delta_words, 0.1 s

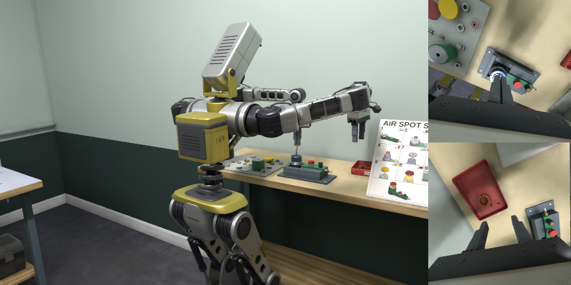R 594 383 1514, 0 100 0, -73 0 -69, 50. L 343 399 1553, 0 100 0, 91 0 -42, 2. Base. Camera 536, -1 23 97, 100 6 0

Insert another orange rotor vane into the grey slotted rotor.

R right 0 L down 5 tipaway 0 open 2 B500500500
